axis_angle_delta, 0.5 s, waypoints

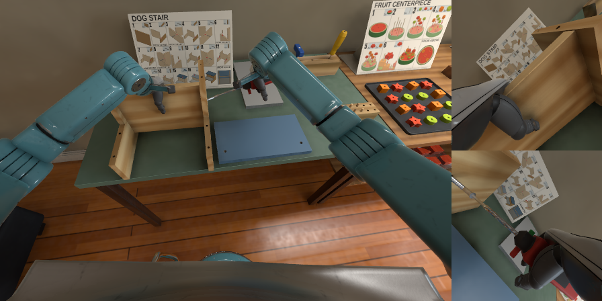R 655 -113 957, 6 -28 -96, 99 15 2, 6, tips 8 18 125, 20 42 107, 5 34 97. L 607 221 935, 3 -1 -100, -99 -13 -3, 11, tips 15 -23 124, 21 -49 125, 4 -49 124. Base. Camera 132 0 1367, 56 1 -83, 2 -100 0

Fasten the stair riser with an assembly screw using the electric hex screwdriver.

right position: -0.2 0.1 -1.3; rotation: 0.73 0.67 -0.16 4.1; gripper: 0.0; thumb: 0.2 2.7 -0.3; index: -0.1 -0.9 -0.6; middle: 0.0 -0.5 -0.6
left position: -0.4 0.1 -1.1; rotation: 0.30 0.95 0.06 1.4; gripper: 0.0; thumb: 0.5 -4.3 -1.8; index: -0.3 3.0 -2.0; middle: 0.2 1.7 -1.1
base: 0.0 0.0 0.0
